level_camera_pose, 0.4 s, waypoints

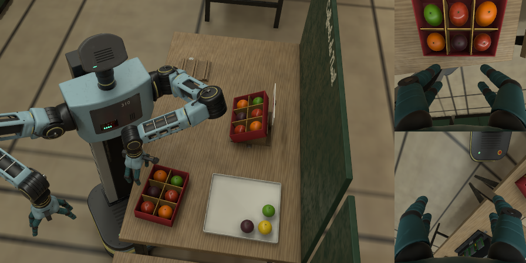R -472 1344 667, 0 100 0, 88 0 47, 112, tips 19 -66 131, 19 66 131, -19 66 131, -19 -66 131. L -213 1422 910, 0 100 1, -29 1 -96, 70, tips 19 43 131, 19 -43 131, -19 -43 131, -19 43 131. Base. Camera 1581, 1 79 62, 100 -1 0
R382836417500600500588500547112t500500500i500500500m500500500r500500500 L447856478500600501471501404070t500500500i500500500m500500500r500500500 B500500500

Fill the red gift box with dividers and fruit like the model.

L443852475500600500471500404070
